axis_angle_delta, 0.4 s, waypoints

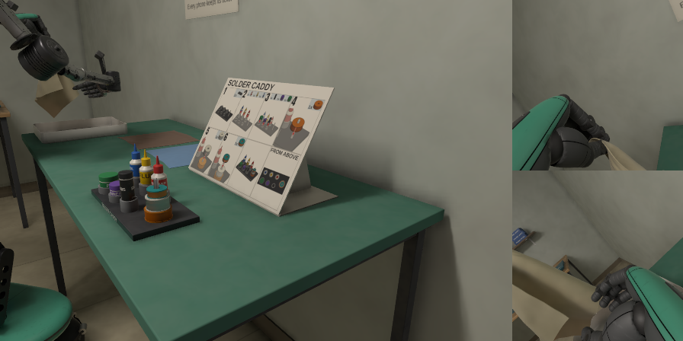R 485 -148 205, -13 96 -24, 99 14 1, 36, tips 15 22 124, 21 72 125, 4 72 125, -13 73 122, -28 75 109. L 506 -9 387, 55 -23 -80, -82 3 -57, 0, tips 15 -42 125, 22 -52 126, 4 -45 124, -12 -47 122, -27 -49 110. Base. Camera -794 -1180 334, 93 22 -30, 24 -97 0

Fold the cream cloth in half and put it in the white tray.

right position: -0.2 1.0 1.1; rotation: -0.17 -0.05 0.98 2.4; gripper: 3.6; thumb: 0.0 0.0 0.0; index: 0.0 0.0 0.0; middle: 0.0 0.0 0.0; ring: 0.0 0.1 0.0; little: 0.0 0.0 0.0
left position: 0.0 -0.2 0.0; rotation: 0.04 0.01 -1.00 6.7; thumb: 0.5 -3.6 -2.0; index: -0.4 2.4 -1.2; middle: 0.1 0.7 -0.4; ring: 0.0 -0.1 0.0; little: 0.0 0.0 0.0
base: 0.0 0.0 0.0
